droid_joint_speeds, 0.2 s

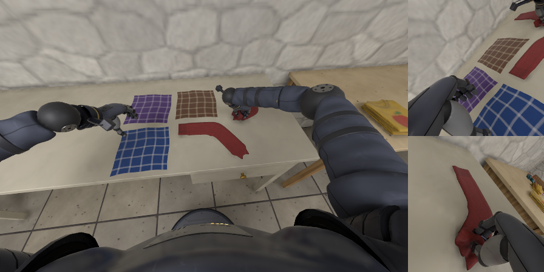R joints 83 24 -113 68 56 -78 117, 656 -249 818, 1 -2 -100, 50 -87 2, 0, tips 16 47 120, 23 59 125, 4 58 123, -13 55 122, -28 57 109. L joints 78 77 -85 126 55 -48 41, 497 262 972, 13 -5 -99, -93 34 -14, 69, tips 15 -4 124, 21 -89 125, 4 -89 125, -12 -89 122, -27 -90 109. Torso joints 693. Base. Head -5 55. Camera 122 -6 1394, 57 -5 -82, -9 -100 0

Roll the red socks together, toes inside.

[0.09, 0.06, 0.01, 0.09, -0.03, -0.05, -0.05, 1.00, 0.002, 0.007, 0.000, 0.000, 0.000, 0.000, 0.000, 0.000, 0.000, 0.000, 0.000, 0.000, -0.001, -0.006, 0.000, 0.00, 0.00, 0.00, 0.01, 0.00, 0.00, 0.00, 0.28, 0.000, 0.000, 0.000, 0.000, 0.000, 0.000, 0.000, 0.000, 0.000, 0.000, 0.000, 0.000, 0.000, 0.000, 0.000, 0.000, 0.000, 0.000, 0.00, 0.00, 0.00]
